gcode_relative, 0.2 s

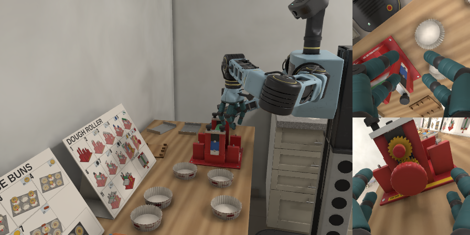R 413 -132 74, 0 100 -4, 93 -2 -37, 101, tips 19 -58 131, 19 59 131, -19 60 131, -19 -59 131. L 333 220 235, 0 0 -100, 55 84 0, 31, tips 19 24 131, 19 -23 131, -19 -23 131, -19 24 131. Base. Camera 241 1302 612, 26 -91 -32, -96 -27 -2

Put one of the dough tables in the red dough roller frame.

T1 G91 G1 X29.4 Y-20.2 Z11.7 A-13.9 B9.7 C-3.9 S101.4
T1 M100 (index) 0.0 -1.2 0.1
T2 G91 G1 X0.1 Y-0.6 Z0.1 A0.0 B0.0 C0.0 S31.0
